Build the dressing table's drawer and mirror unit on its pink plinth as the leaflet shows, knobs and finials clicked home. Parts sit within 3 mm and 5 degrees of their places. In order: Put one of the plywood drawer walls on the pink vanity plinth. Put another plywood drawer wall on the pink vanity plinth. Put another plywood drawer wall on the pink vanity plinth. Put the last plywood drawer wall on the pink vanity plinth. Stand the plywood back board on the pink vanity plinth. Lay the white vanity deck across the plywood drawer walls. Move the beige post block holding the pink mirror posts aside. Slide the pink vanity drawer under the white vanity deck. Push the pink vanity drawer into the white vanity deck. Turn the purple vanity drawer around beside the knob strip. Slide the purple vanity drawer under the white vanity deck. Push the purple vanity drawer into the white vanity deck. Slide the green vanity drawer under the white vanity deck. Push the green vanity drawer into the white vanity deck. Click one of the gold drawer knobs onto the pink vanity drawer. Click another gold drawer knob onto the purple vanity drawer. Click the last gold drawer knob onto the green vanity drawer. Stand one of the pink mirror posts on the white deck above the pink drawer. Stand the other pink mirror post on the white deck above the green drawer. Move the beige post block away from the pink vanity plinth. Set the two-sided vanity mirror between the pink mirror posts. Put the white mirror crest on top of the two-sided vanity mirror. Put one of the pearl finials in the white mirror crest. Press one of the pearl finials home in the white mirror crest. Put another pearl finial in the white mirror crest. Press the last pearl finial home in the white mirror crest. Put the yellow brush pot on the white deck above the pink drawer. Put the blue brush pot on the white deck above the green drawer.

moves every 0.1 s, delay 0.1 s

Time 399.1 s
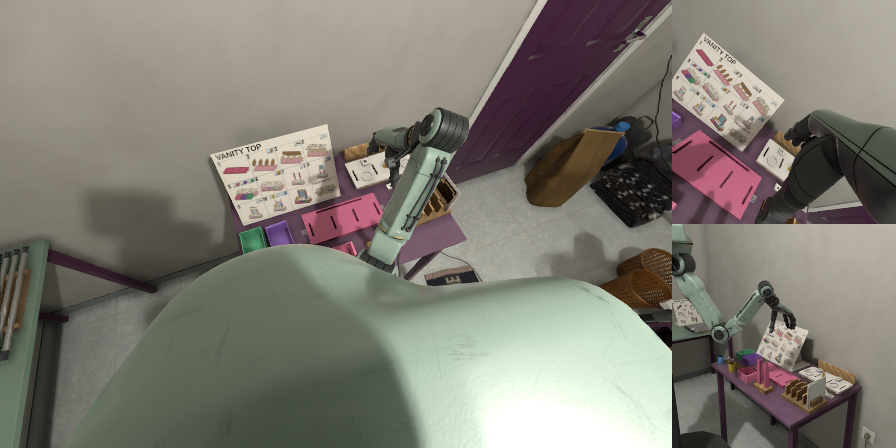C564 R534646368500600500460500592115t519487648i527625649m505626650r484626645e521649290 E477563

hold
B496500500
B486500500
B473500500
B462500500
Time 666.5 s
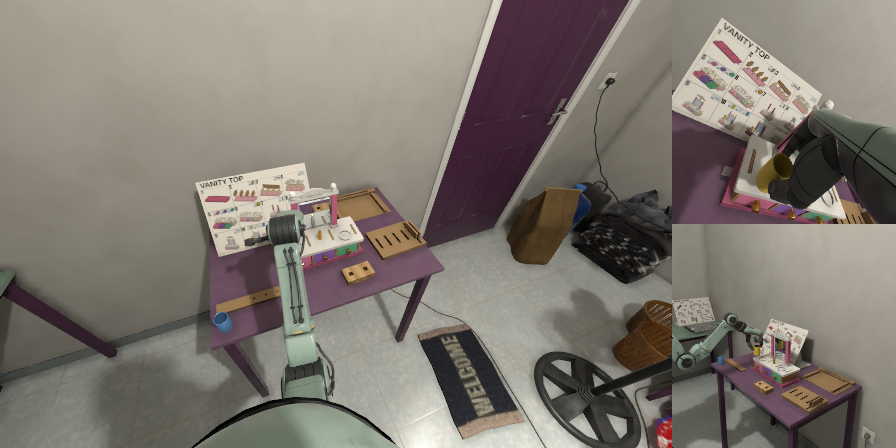C544 R462657397498598519491481598024t519526648i520583650m508554576r487551568e485657290 E477543

R504516510
R500512501
R499504499
hold
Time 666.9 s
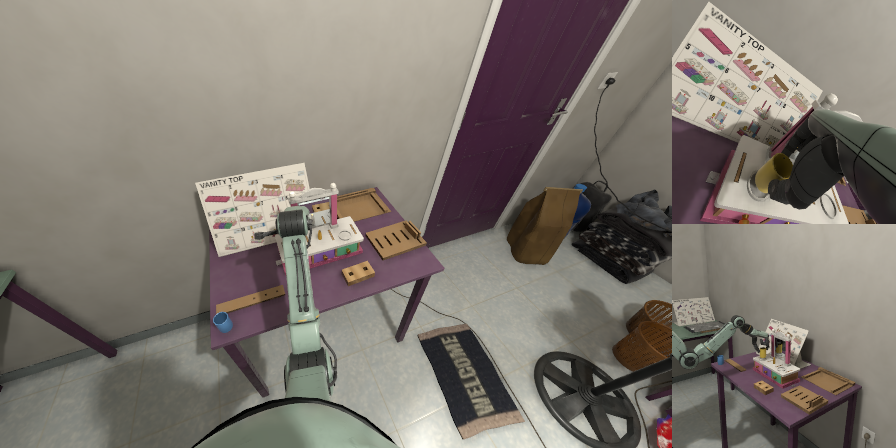C544 R464661404498598519491481598024t519526648i520583650m508554576r487551568e486655292 E477543

R500501500
R500501500
R500503500499500500500
R500506500498500500500
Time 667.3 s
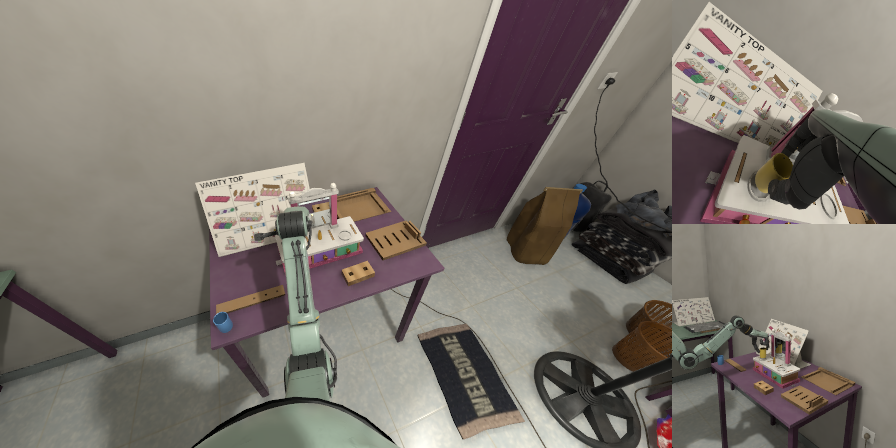C544 R464662404498598519491480598024t519526648i520583650m508554576r487551568e486656292 E477543

R500507501
R500507501
R500508500
R500508499
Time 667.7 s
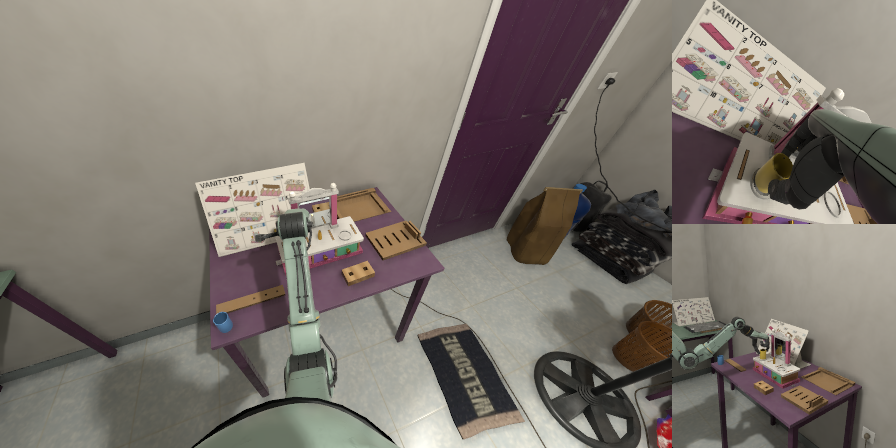C544 R464664405498598518491482598024t519526648i520583650m508554576r487551568e486656292 E477543

R500505499
hold
hold
Rt501505499i501495499
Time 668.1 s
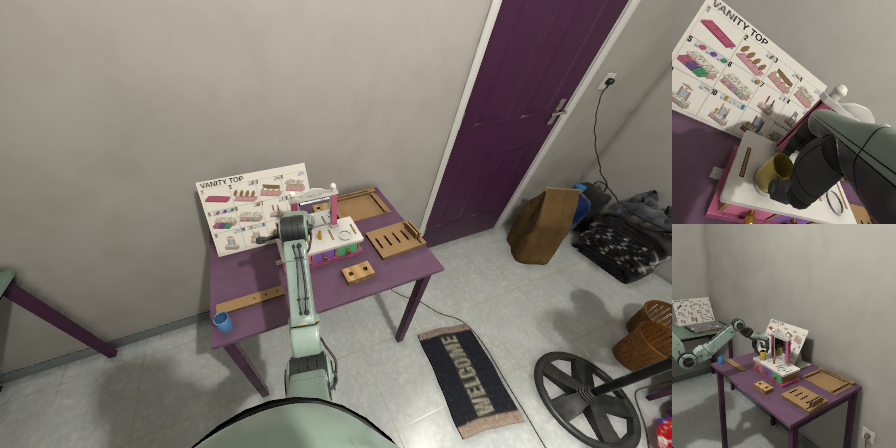C544 R464666405498598518491482598024t519526648i520583650m508554576r487551568e486656291 E477543

Rt500501500i500500501
Rt500499500i500501500
hold
Rt500499500i500501499
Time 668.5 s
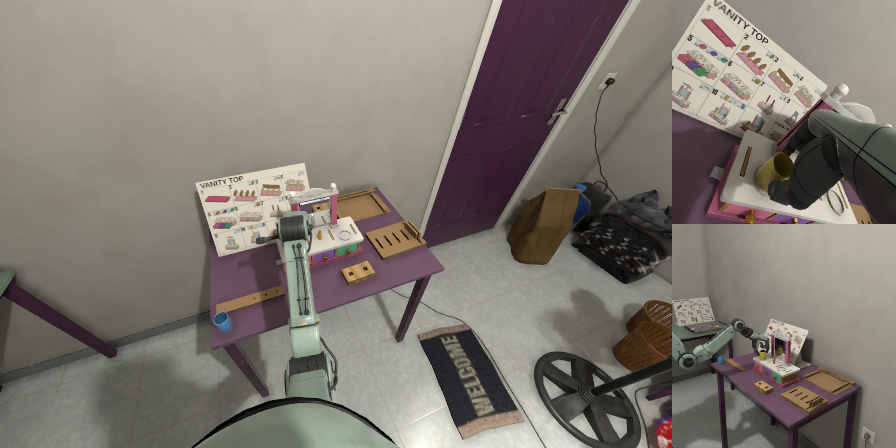C544 R464667404498598518491482598026t519524648i520584650m508554576r487551568e486656291 E477543

Rt500499500i500502500
Rt500495500i500505500m500500501r500500501
Ri500506500m500499506r500498506
Ri500505500m500499507r500499506
Rt501500500m499500507r500499507
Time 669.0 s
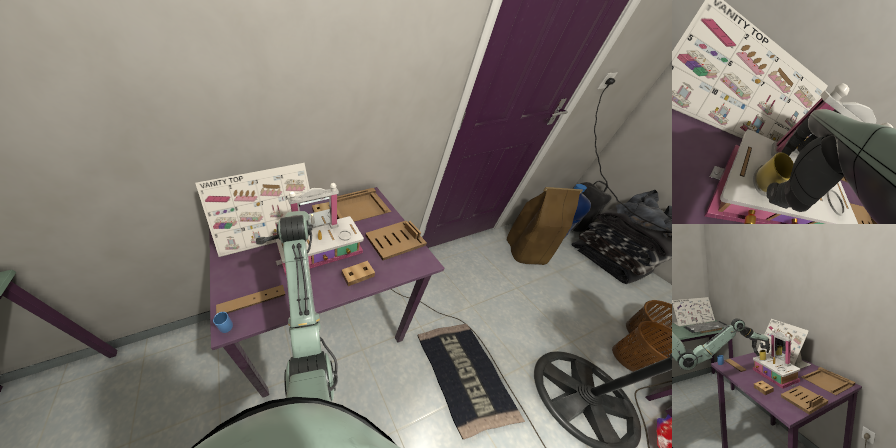C544 R464667404498598518491482598032t519520648i520589650m508554578r487551570e486656291 E477543

R500494500m499500507r500499506
R500483500m500499506r500499505
R492484494t500499500i500501500m500499504r500499503
R478496484t500499500
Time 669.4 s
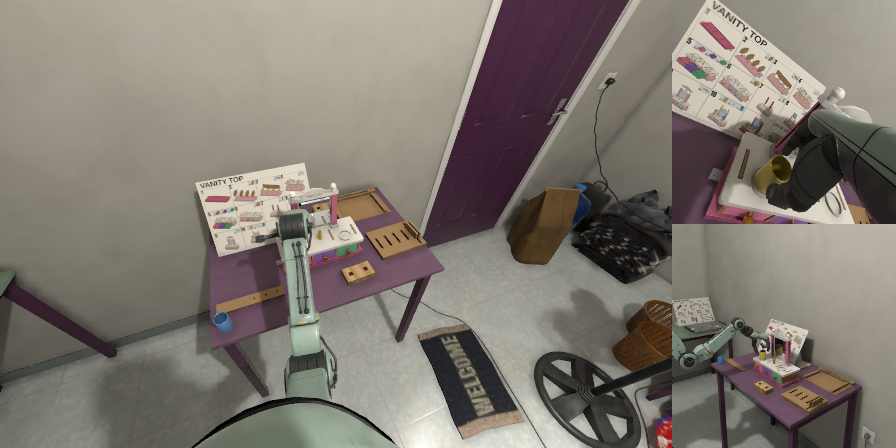C544 R464663404498598518491482598033t520520648i520592650m508553587r487549578e486656292 E477543

R467507475m500500501
R462511469
R461512466
R462512465500500500500
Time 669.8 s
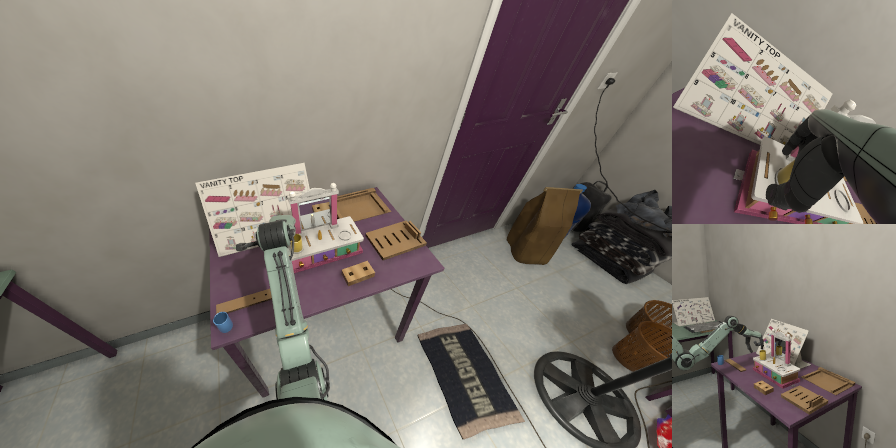C544 R451664394498598518491482598034t520519648i520592650m508552589r487548579e482659285 E477543

R464512464
R465512462
R467512460500500500500
R469513459
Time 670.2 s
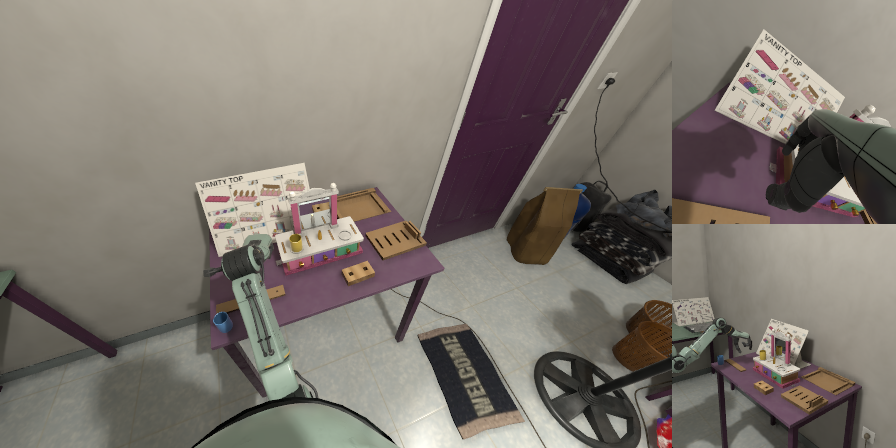C544 R435670378498598519491481598034t520519648i520592650m508552589r487548579e478663273 E477543

R471512458
R472512457500499500500
R474512456
R477512456
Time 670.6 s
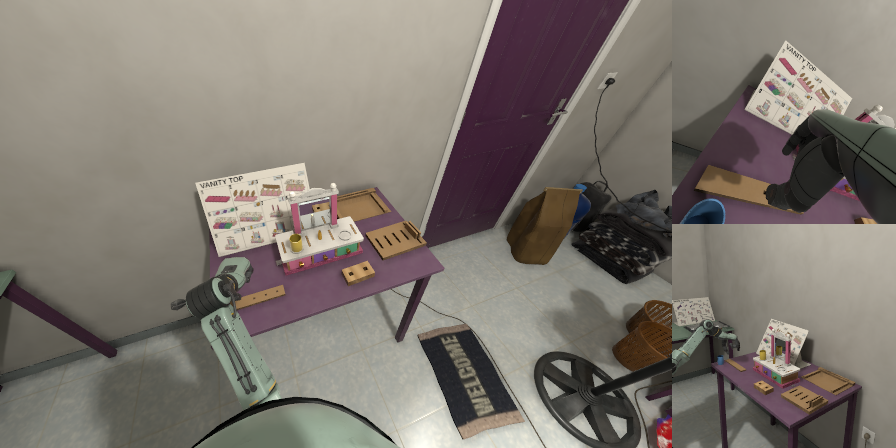C544 R422675359499598520491480598034t520519648i520592650m508552589r487548579e478667261 E477543

R481510461
R486507470
R491505481
hold
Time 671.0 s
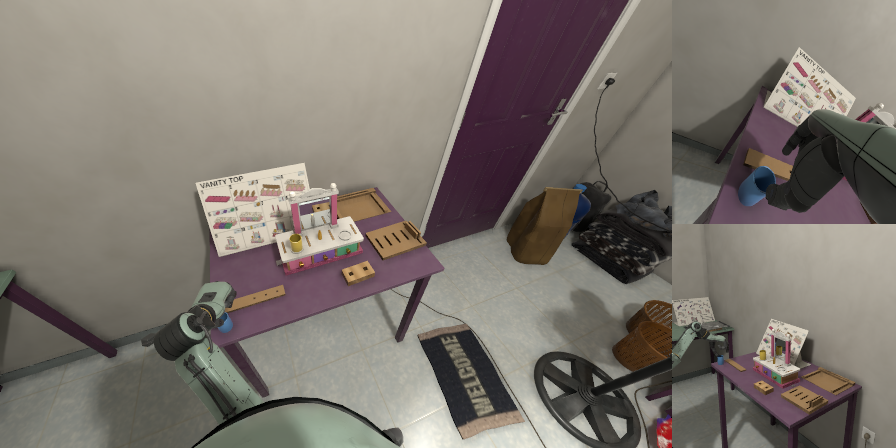C544 R413679342499598520491480598034t520519648i520592650m508552589r487548579e480668253 E477543

hold
hold
R500500500
R500504500
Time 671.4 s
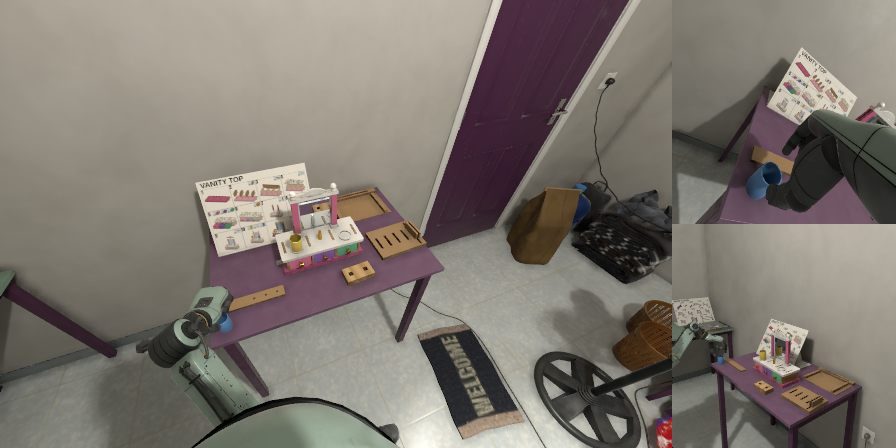C544 R412680340498598519491481598034t520519648i520592650m508552589r487548579e481668252 E477543

R499510501
R499515502
R499517501500500501500
R500515500t500503500i500498500
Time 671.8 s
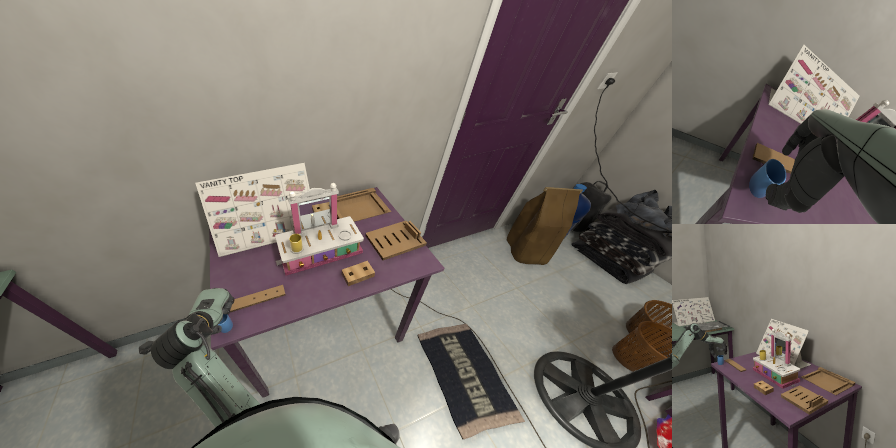C544 R412684341498598519490481598034t520519648i520592650m508552589r487548579e481669251 E477543

R500507500t500507500i500494500
R500502500t500510500i500491500
Rt500511500i501490500
Rt500510500i501489500
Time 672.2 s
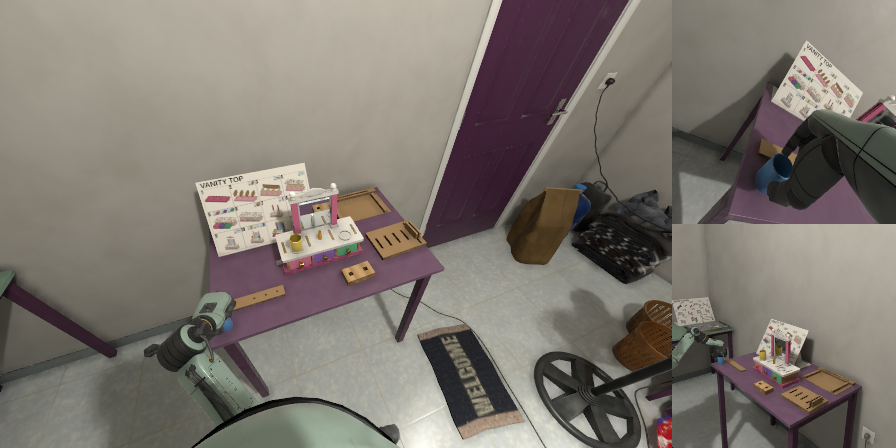C544 R412688341498598519491481598025t520526649i520587650m508552589r487548579e483669250 E477543

Rt500500499i500498500
Rt500504498i500495498m500500497r500501498
R500501500t501508498i501491498m500500496r500500496
Ri501492498
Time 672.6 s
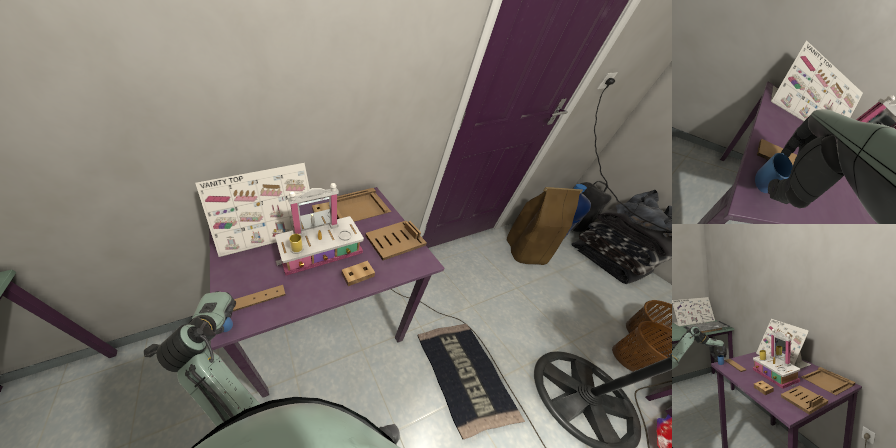C544 R412688341498598519491481598023t519526648i520585650m508552589r487549579e483669250 E477543

R502497501t501510499i501491499m500500496r500500497
R505490502t501510498m500500496r500500497
R513486507m500500496r500500497
R526487515t501510498m500500496r500501497
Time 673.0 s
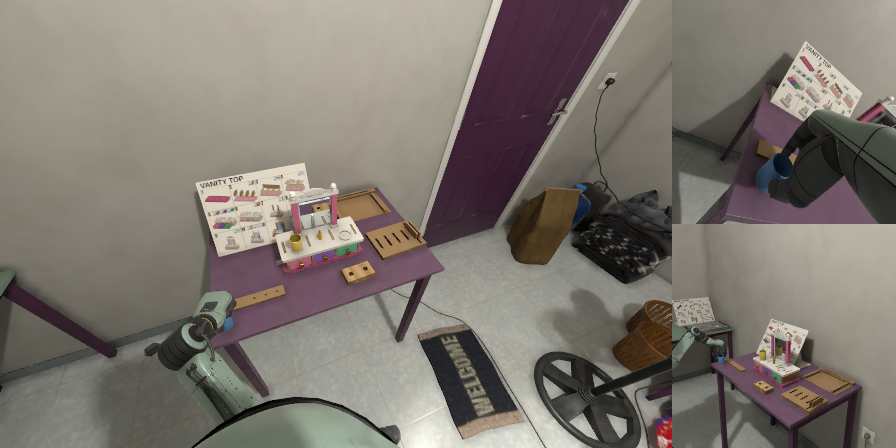C544 R413686341498598519490481598022t519527649i520585650m508552583r487549574e483669250 E477543

R537489521i501490498m500500496r500501497
R543488524
R545487525m500501497r500501497
R545487525
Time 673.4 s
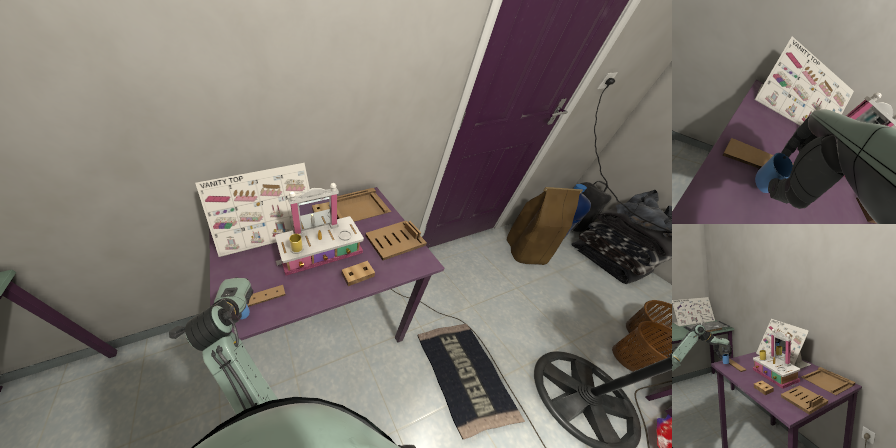C544 R428681349497598519490481598022t520527648i520585650m508552578r487550570e486669251 E477543

R545488526
R544487526m500501499r500501499
R544487528
R543487529
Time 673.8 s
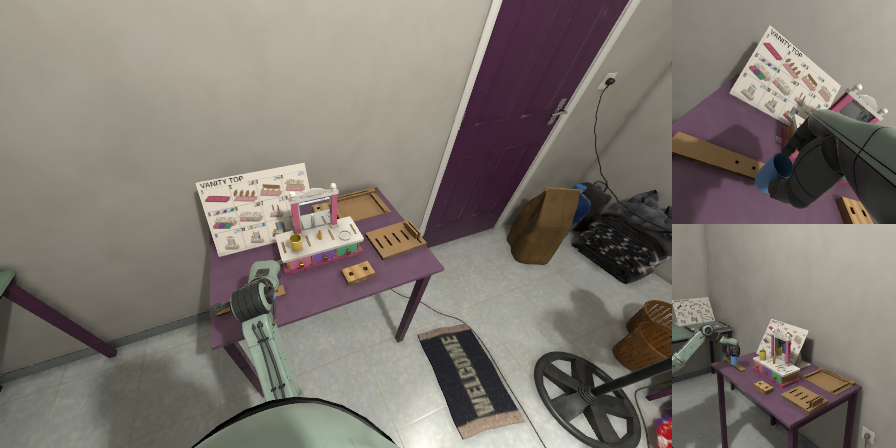C544 R448675361497598519490481598023t520527648i520585650m508554576r487551568e488669255 E477543

R542487530
R541488531
R540487533
R539487535
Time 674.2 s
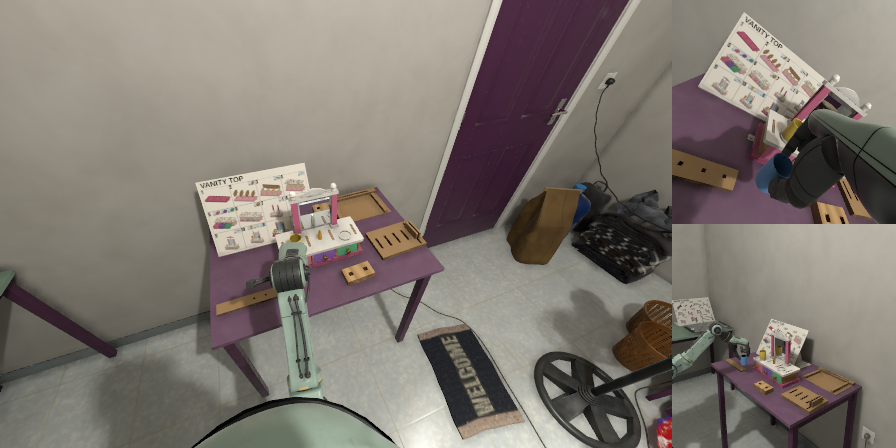C544 R467669374497598519490481598023t520527648i520585650m508554576r487551568e490667265 E477543

R537487536
R536487536501501500500
R535487537
R534487538
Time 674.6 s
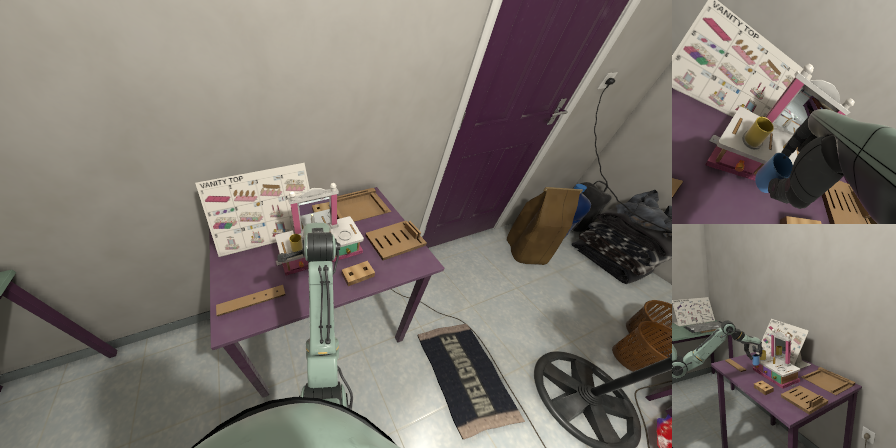C544 R483664390497598519491481598023t520527648i520585650m508554576r487551568e494662280 E477543

R533486539
R533487540
R533489539
R532493537
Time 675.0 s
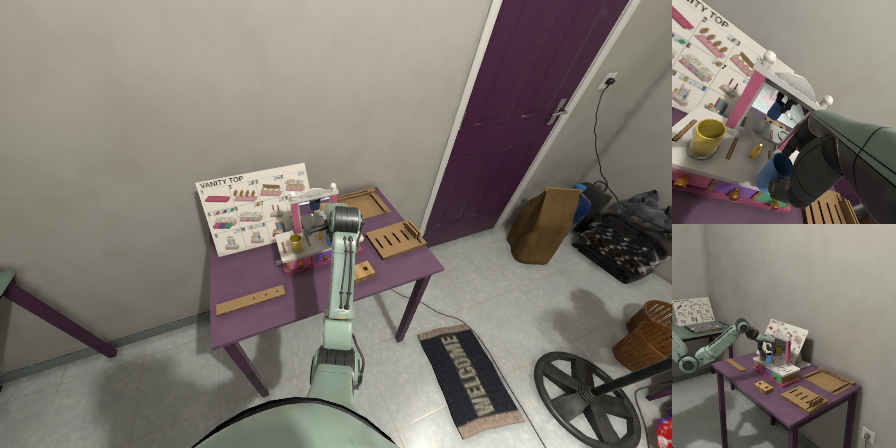C544 R498658408497598519491481598023t520527648i520585650m508554576r487551568e501653296 E477543

R525502529
R513514515
R504516505
R499509501
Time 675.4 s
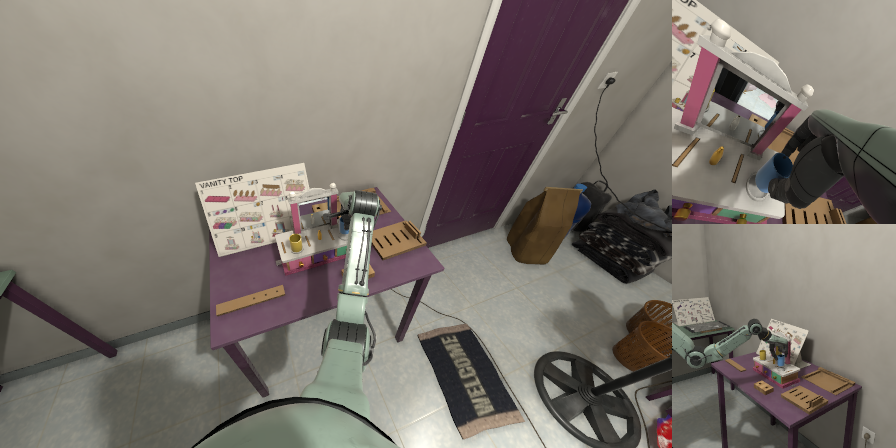C544 R509659420497598519491481598023t520527648i520585650m508554576r487551568e506647304 E477543

hold
R499501499
R500501500501500500500
R500500500
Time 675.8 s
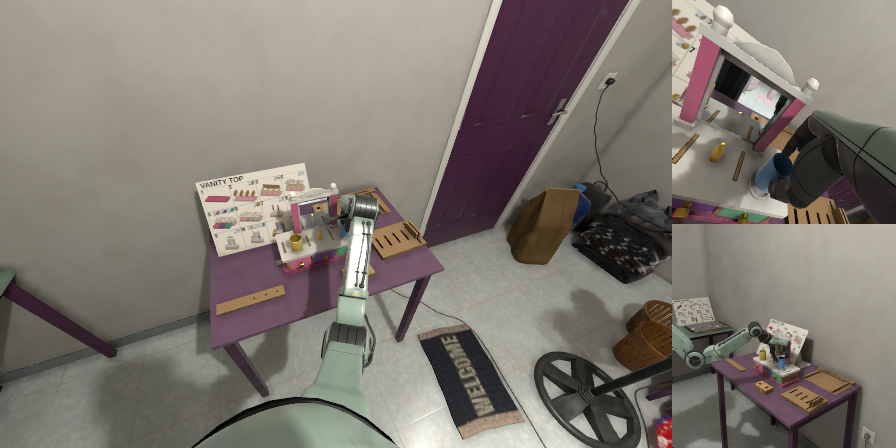C544 R509661421497598519491480598023t520527648i520585650m508554576r487551568e506647303 E477543

hold
R499501500
R499503500
R499505500499500501500
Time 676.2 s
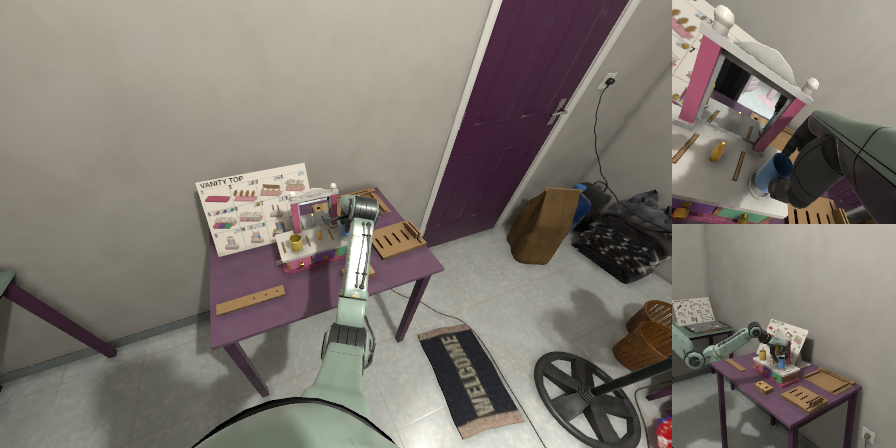C544 R509662421497598520491480598023t520527648i520585650m508554576r487551568e506648303 E477543

R499507500
R500507500
R500508500
R500506500
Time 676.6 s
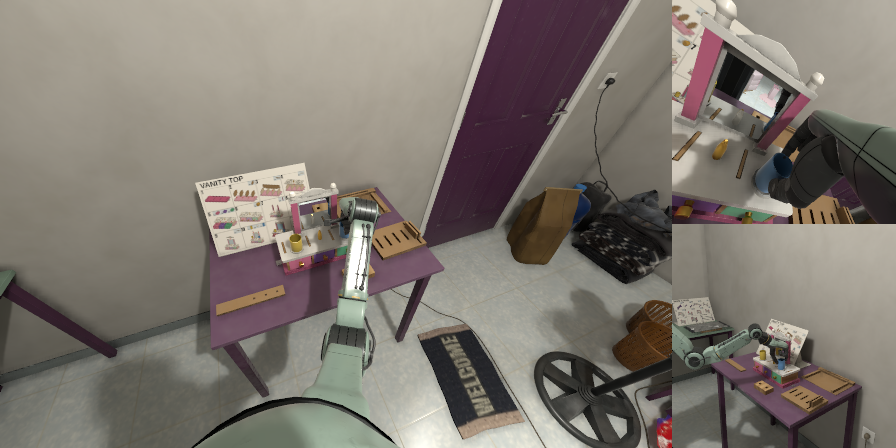C544 R509665421496598519491481598023t520527648i520585650m508554576r487551568e506648303 E477543

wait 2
Rt501507499i501493499
Rt500502500i500497500
Rt500499500i500501500
hold
Rt500499500
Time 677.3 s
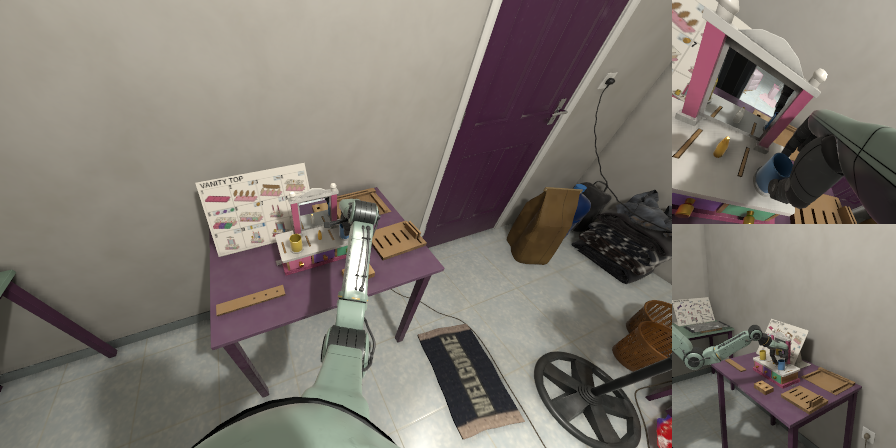C544 R509666421496598519491480598025t519526649i519586650m508554576r487551568e506648302 E477543

Rt500499500i500501500
Rt500497500i500503500
Rt500494500i500507500m500499504r500499503
R500500500t500495500i500505500m500498508r500498507
Ri500502500m500498509r500497508
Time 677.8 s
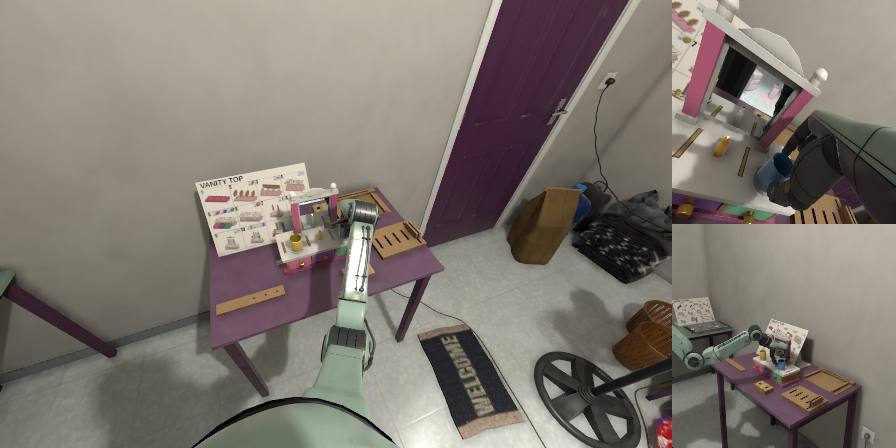C544 R509666421496598519491481598032t519522649i519592650m508553578r487550570e506648302 E477543

R500498500m500500508r500499507
R500491500m500500506r500500505
R501482499r500500503
R509480494
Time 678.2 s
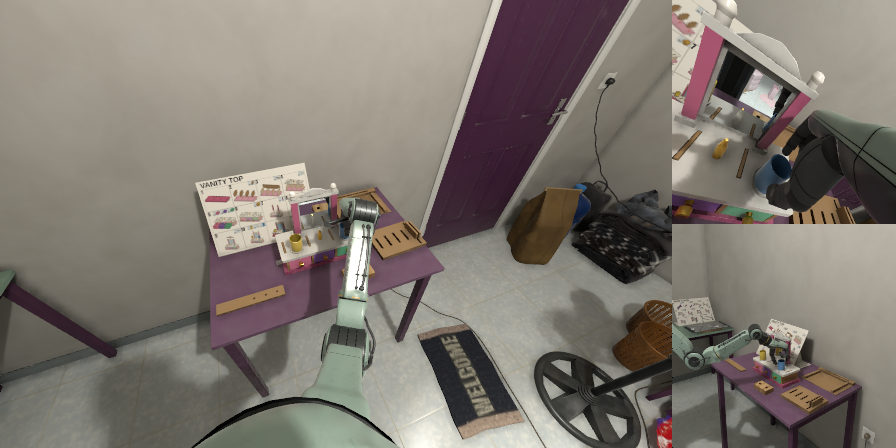C544 R509664421496598519491480598033t519520648i519592650m508552588r487549579e506648302 E477543

R518482487
R526483481
R531482477
R532482477
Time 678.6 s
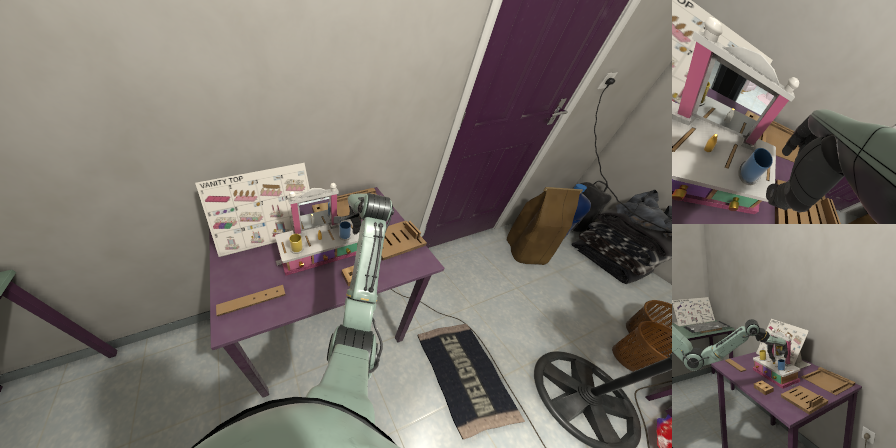C544 R518655414497598520491480598033t519520648i519592650m508552589r487548579e509648302 E477543

R530484479
R523488483
R517491488
R509496494
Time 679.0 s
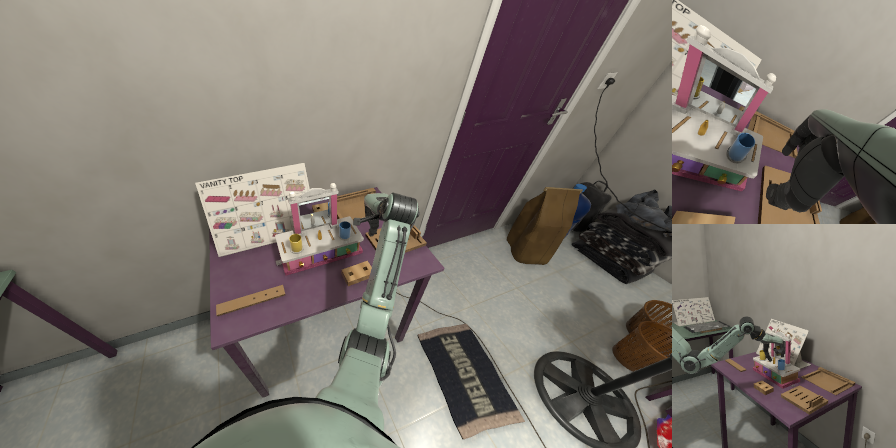C544 R529649406496598520491480598033t519520648i519592650m508552589r487548579e516649299 E477543

hold
R499500500
hold
hold
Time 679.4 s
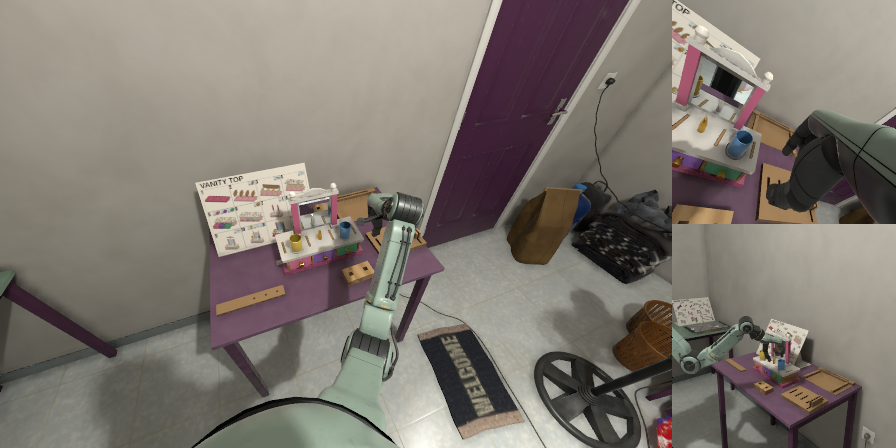C544 R531648405496598519491480598033t519520648i519592650m508552589r487548579e517648299 E477543

hold
hold
hold
hold
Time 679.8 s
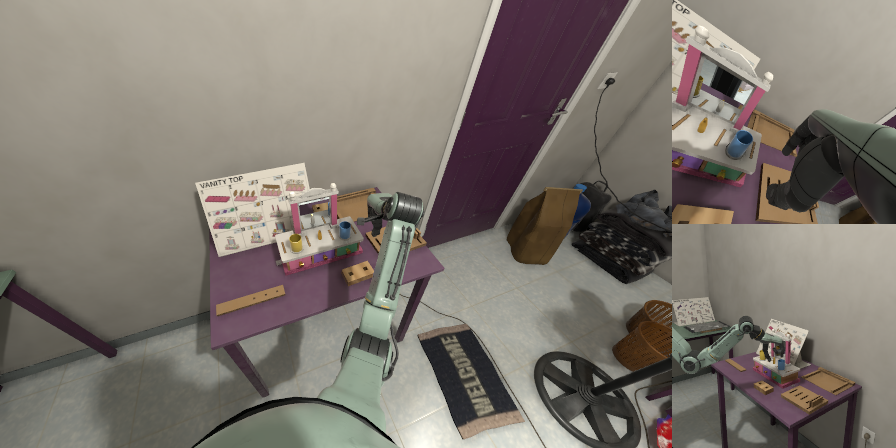C544 R531648405496598519491480598033t519520648i519592650m508552589r487548579e517648299 E477543

hold
hold
hold
hold
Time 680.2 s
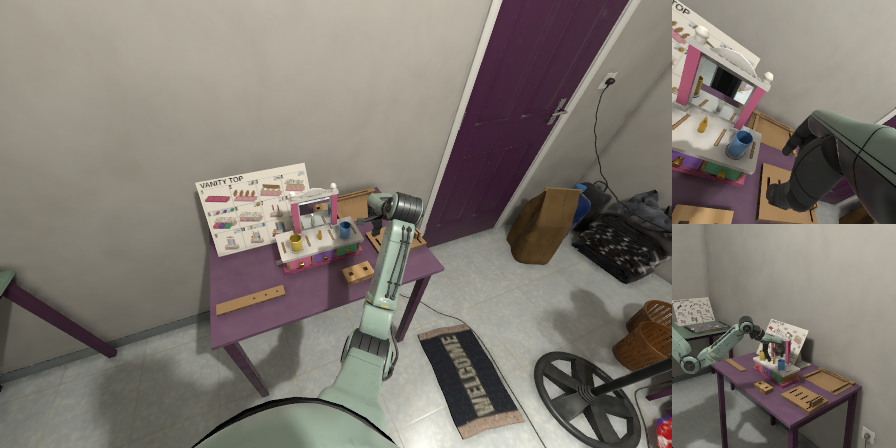C544 R531648405496598519491480598033t519520648i519592650m508552589r487548579e517648299 E477543

done
